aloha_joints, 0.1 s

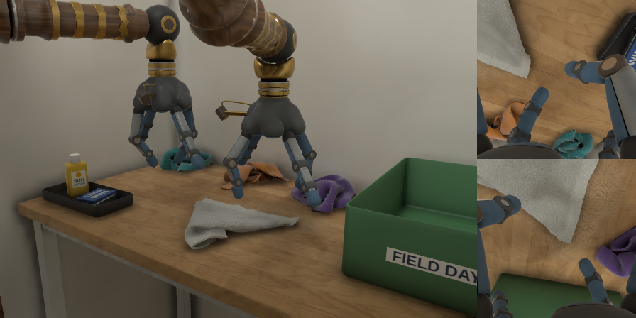R joints 19 0 -32 85 0 -84 47, 517 -138 87, 0 0 -100, 83 -56 0, 120, tips 0 -74 179, 146 0 157, 0 65 179, -146 0 157. L joints -56 -6 35 94 3 -90 -1, 479 110 122, -1 0 -100, -92 38 1, 40, tips 0 29 179, 144 0 160, 0 -30 179, -144 0 159. Torso joints 722. Base. Camera -181 -481 339, 83 50 -25, 52 -86 0
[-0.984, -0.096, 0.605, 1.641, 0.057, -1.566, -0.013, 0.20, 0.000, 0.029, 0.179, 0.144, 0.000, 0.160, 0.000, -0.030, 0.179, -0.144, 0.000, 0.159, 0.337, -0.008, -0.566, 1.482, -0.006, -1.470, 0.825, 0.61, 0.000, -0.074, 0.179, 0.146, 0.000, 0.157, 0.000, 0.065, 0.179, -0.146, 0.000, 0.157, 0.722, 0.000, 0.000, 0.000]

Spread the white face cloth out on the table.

[-0.985, -0.079, 0.598, 1.607, 0.050, -1.540, 0.007, 0.20, 0.000, 0.029, 0.179, 0.146, 0.000, 0.157, 0.000, -0.030, 0.179, -0.146, 0.000, 0.157, 0.338, 0.000, -0.563, 1.469, -0.002, -1.463, 0.781, 0.52, 0.000, -0.065, 0.179, 0.146, 0.000, 0.158, 0.000, 0.053, 0.179, -0.146, 0.000, 0.158, 0.722, 0.000, 0.000, 0.000]
